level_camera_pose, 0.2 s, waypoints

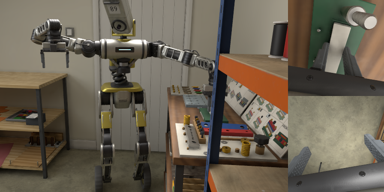R -468 178 1342, 0 100 0, 98 0 19, 110. L 345 355 1178, -1 100 -1, -100 -1 6, 29. Base. Camera 399, 0 24 97, 100 -2 0
R383545586500600500598500519110 L586589545499600499400499506029 B500500500

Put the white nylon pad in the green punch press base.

R383545585500600500598500519110 L587590545500600500400500506000
